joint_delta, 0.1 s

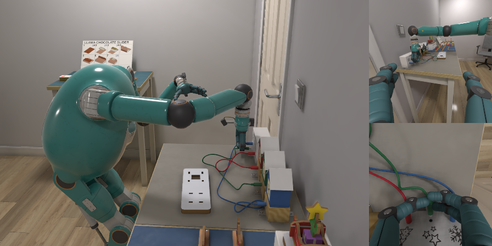R joints 105 50 -69 73 -91 91 139, 613 -162 28, 2 1 -100, 5 100 1, 0, tips 0 -10 131, 12 3 129, -12 9 131. L joints 30 28 31 126 -71 84 -137, 403 185 147, 25 -97 -7, -96 -24 -13, 126, tips 0 75 145, 12 -74 147, -12 -74 147. Torso joints 400. Base. Camera 430 -1385 623, -3 93 -37, 100 3 -2

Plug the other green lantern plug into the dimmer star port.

R504494498488494500497500t500520484i500488492m500482489 B500500500
